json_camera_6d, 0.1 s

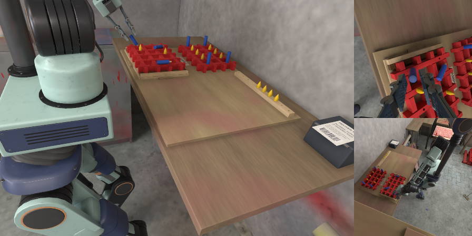R -215 -380 987, 41 54 73, 82 -57 -4, 28. Base. Camera 1273, 10 -80 -59
{"arm": {"position": [-0.215, -0.380, 0.987], "rotation": [-0.395, -0.621, 0.677, 0.822, -0.568, -0.041], "gripper": 0.028}, "base": [0.000, 0.000, 0.000]}

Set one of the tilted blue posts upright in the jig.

{"arm": {"position": [-0.211, -0.374, 0.995], "rotation": [-0.396, -0.622, 0.675, 0.822, -0.568, -0.041], "gripper": 0.028}, "base": [0.000, 0.000, 0.000]}
